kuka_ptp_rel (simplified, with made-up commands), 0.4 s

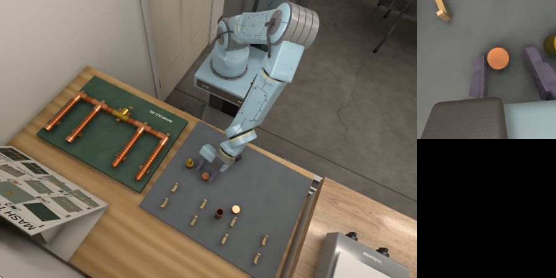R joints -46 44 -25 121 53 -18 1, 564 166 25, 62 -17 -76, -26 -97 1, 46. Torso joints 536. Base. Camera 873 254 883, -45 -17 -88, -46 89 7

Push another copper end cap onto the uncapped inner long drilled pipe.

PTP_REL {A1 0.01, A2 0.01, A3 0.01, A4 0.01, A5 0.00, A6 -0.08, A7 0.05}
GRIP(5.8)
